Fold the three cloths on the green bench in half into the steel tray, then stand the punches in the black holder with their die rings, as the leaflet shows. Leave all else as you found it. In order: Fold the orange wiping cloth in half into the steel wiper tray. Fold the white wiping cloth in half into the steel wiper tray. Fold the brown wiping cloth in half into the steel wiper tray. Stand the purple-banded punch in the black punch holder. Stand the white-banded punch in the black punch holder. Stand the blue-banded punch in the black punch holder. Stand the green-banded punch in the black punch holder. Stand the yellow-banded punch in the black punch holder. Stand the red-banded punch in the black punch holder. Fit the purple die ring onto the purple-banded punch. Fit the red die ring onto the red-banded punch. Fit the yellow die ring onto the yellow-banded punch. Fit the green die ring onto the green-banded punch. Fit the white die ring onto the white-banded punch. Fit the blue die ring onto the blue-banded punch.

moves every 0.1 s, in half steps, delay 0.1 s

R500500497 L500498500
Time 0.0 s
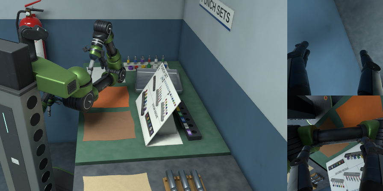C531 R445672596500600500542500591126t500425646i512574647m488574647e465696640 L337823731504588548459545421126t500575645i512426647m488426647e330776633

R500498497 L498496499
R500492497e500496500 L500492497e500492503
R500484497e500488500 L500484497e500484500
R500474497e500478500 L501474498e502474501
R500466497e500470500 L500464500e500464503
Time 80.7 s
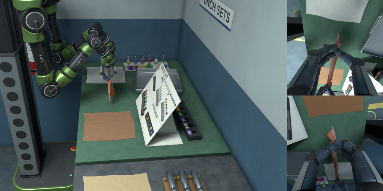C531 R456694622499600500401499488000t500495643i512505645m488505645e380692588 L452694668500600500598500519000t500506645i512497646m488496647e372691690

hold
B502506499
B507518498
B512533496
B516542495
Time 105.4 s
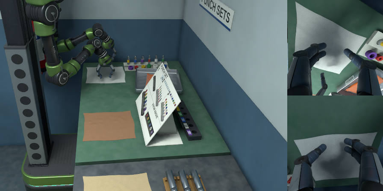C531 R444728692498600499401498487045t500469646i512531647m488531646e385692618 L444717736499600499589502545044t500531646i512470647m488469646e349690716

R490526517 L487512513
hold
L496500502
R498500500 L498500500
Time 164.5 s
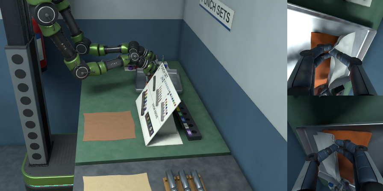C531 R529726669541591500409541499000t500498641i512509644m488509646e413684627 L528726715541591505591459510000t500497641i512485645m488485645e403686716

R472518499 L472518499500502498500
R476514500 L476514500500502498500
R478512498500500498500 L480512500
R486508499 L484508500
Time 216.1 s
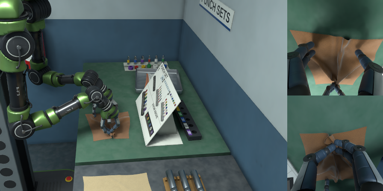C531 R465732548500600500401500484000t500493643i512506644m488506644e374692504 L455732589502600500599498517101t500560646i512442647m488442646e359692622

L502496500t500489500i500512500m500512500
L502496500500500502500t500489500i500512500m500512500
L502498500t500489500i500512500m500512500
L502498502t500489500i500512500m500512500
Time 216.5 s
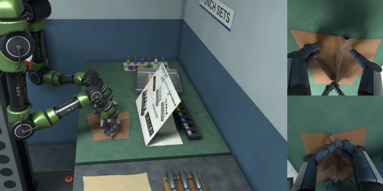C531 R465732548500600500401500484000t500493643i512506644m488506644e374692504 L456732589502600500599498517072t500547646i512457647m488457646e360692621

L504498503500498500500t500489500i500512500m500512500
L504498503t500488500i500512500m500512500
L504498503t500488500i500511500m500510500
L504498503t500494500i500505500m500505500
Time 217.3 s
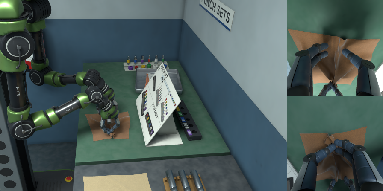C531 R465732548500600500401500484000t500493643i512506644m488506644e374691504 L457731589502600500598498518032t500525645i512476646m488476646e361692621

L504498503t500501500i500499500m500499500
Lt500501500i500499500m500499500
L502500500t500501501m500499501
hold
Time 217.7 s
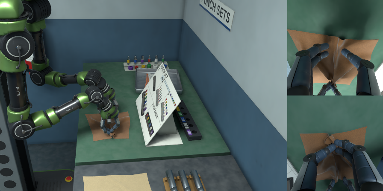C531 R465732548500600500401500484000t500493643i512506644m488506644e374691504 L458731590501600500598499518032t500525645i512476646m488476646e362692620

hold
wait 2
L498502500
L496510499
L494518499
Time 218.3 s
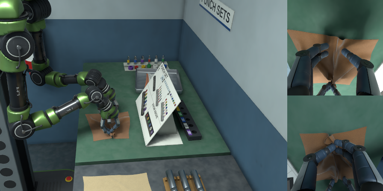C531 R465732548500600500401500484000t500493643i512506644m488506644e374691504 L459732590501600500598499518032t500525646i512476646m488476647e363692620

L494522499
L494520499
L496516501
L498512502
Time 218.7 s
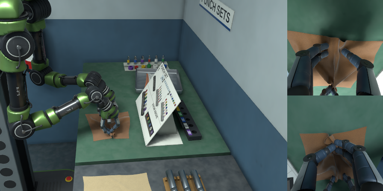C531 R465732548500600500401500484000t500493643i512506644m488506644e374691504 L458735590501600500598499518032t500525646i512476646m488476647e362692620

L498512502
L498510502
L498506502i500500501
hold
hold
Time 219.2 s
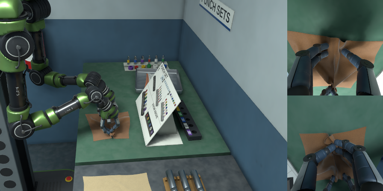C531 R465732548500600500401500484000t500493643i512506644m488506644e374691504 L458735590501600500598499518032t500525646i512476646m488476646e362692620

hold
L498504502
hold
Lm500501501
hold
Lm500501500
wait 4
L498506502500498500500
hold
hold
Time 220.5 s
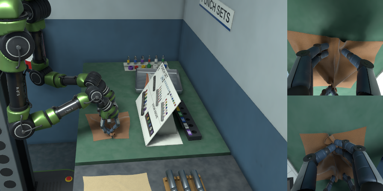C531 R465732548500600500401500484000t500493643i512506644m488506644e374691504 L458735590500600500598500518032t500525646i512476647m488476647e362692620

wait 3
Lt500497499i500502500m500503500
L498504500t500491497i500506498m500507498
Lt500487496i500510497m500511497
L500504500t500488496i500511497m500511497
L500504502t500486494i500513496m500513496
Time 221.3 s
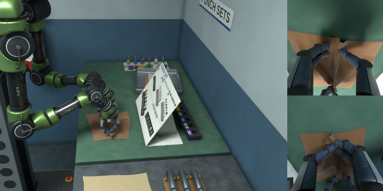C531 R465732548500600500401500484000t500493643i512506644m488506644e374692504 L458735590500600500598500519020t500517643i512480645m488480645e362692620

Lt500489496i500510497m500510497
L498502500t500495499i500505499m500505499
L498502500t500502503i500500502m500500502
L498504500t500504503i500499502m500499502
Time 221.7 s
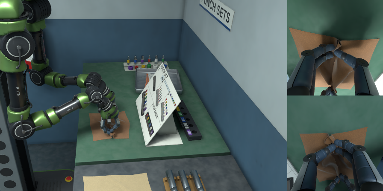C531 R465732548500600500401500484000t500493643i512506644m488506644e374692504 L458736590500600500598500519000t500506639i512490643m488490643e362692620

L498506500t500505503i500498502m500498502
Lt500504503i500497502m500497502
Lt500504502m500496502
L498506500t500504502i500496502
Lt500505502i500495502m500495502
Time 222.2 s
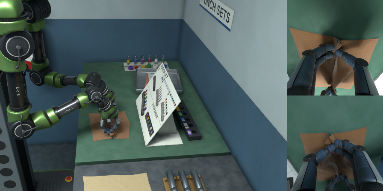C531 R465732548500600500401500484000t500493643i512506644m488506644e374691504 L458736590501600500598499519002t500510643i512490644m488490644e362692620

L498506500t500504502i500496502m500496502
Lt500500501i500499501m500499501
Lt500497499i500502500m500502500
L498504500t500496499
Lt500491496i500507498m500507498
L498506500t500487493i500510496m500510496
Lt500486492i500512495m500512495
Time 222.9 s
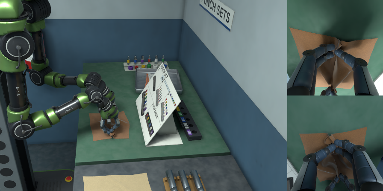C531 R465732548500600500401500484000t500493643i512506644m488506644e374692504 L458736590500600500598500519000t500507642i512492644m488492644e362692620

Lt500486492
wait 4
R500496500 L500500500
R500494500 L500494500
R500492500 L500488500
R498490500 L500482500
R498488500 L500478500
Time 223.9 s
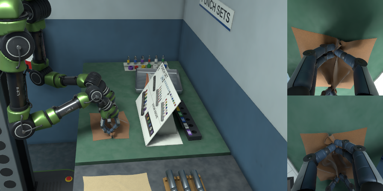C531 R465731548500600500401500484000t500493643i512506644m488506644e374692504 L458735590500600500598500519000t500507642i512492644m488493644e362692620

R498486500 L498476500t500486493
R498484500 L500474500
R500482500 L500472500
R500482500 L500472500
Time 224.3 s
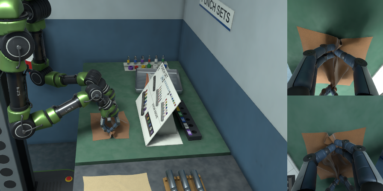C531 R465729548500600500401500484000t500493643i512506644m488506644e374692504 L458732590500600500598500519000t500507642i512492644m488492644e362692620

R500480500 L500470500i500512495
R500478500 L500470500500502502500
R500476500500502500500 L502468500m500512495
R500472500 L502468500
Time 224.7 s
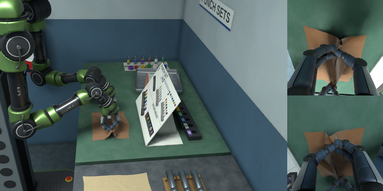C531 R465726548500600500401500484000t500493643i512506644m488506644e375692504 L458727590500600500598500518000t500507642i512492644m488492644e364692620

R500470500 L502466500t500485492
R500468500500502500500 L502464502502502500500
R500466500 L502464502
R502464500500502500500 L502464502
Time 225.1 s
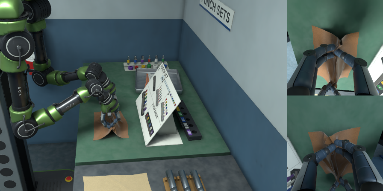C531 R466721548500600500401500485000t500493643i512506644m488506644e377692505 L459722590500600500598500518000t500507642i512492644m488493644e366692619

R502464500500502500500 L502464502500502500500
R502462500500504500500 L502464502
R502462500 L502466502
R502464500 L504464503
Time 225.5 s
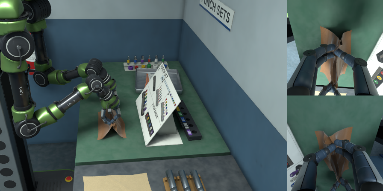C531 R466716548500600500401500486000t500493643i512506644m488506644e379692507 L459716590500600500599500517000t500507642i512492644m488493644e368692618

R504464501500502500500 L504464503
R504464501 L504464501
R504466501500502500500 L504466501
R504466501 L504466501
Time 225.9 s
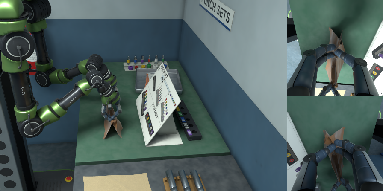C531 R467710548500600500401500487000t500493643i512506644m488506644e382692508 L460711591500600500599500516000t500507642i512492644m488493644e371692617

R504466501500502500500 L506466503
R504466501 L506466503
R506468499500502500500 L506468503
R506468501 L506468501
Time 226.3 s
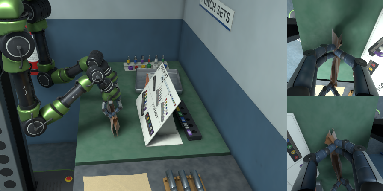C531 R468705548500600500401500488000t500493643i512506644m488506644e385692510 L461705591500600500599500516000t500507642i512492644m488493644e374692615

R506470501500502500500 L506470501
R506470501 L506470503
R506472501 L506472503
R504474501500502500500 L506472503
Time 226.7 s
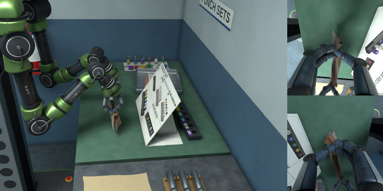C531 R469700548500600500401500489000t500493643i512506644m488506644e389692512 L463700591499600500599501516000t500507642i512492644m488493644e378691614

R504476501 L506476503
R504476499 L506476503
R504478499 L506478501
R504480501 L504480501
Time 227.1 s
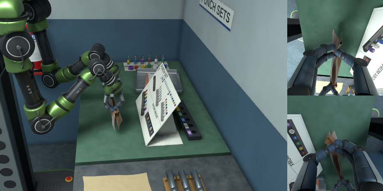C531 R470696549500600500401500490000t500493643i512506644m488506644e392692514 L464696592500600500599500516000t500507642i512492644m488493644e381691613

R504482501 L504484501
R502486500 L502488502
hold
hold
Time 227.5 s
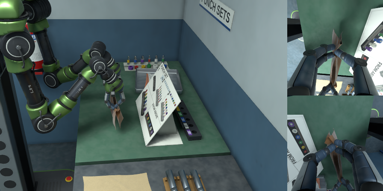C531 R471693548500600500401500490000t500493643i512506644m488506644e395691515 L465694592499600500599500516000t500507642i512492644m488493644e383690612

L498498500
hold
hold
hold
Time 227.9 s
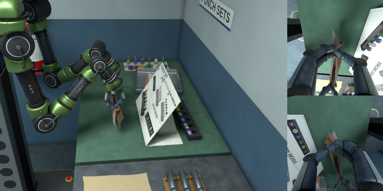C531 R471693548500600500401500490000t500493643i512506644m488506644e395691515 L465693592499600500599500516000t500507642i512492644m488493644e384690612

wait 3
B500502500
B501509499
B502518498
B503528498
